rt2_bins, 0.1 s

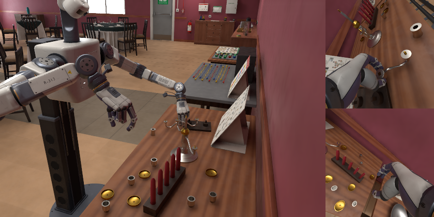R 470 -330 375, 0 0 -100, 100 1 0, 47, tips 15 16 125, 24 78 125, 6 78 126, -10 41 66, -21 39 60. L 509 382 50, 11 3 -99, -34 94 -1, 27, tips 15 -25 124, 24 -67 126, 7 -67 125, -9 -41 57, -21 -41 52. Base. Camera 842 -1004 769, -29 87 -40, 95 32 2

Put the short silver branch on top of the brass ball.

0 128 128 128 128 128 128 130 128 128 128 128 128 128 128 128 128 128 128 128 128 128 128 128 128 133 128 128 128 223 128 128 128 128 128 128 128 128 128 128 128 128 128 128 128 128 128 128
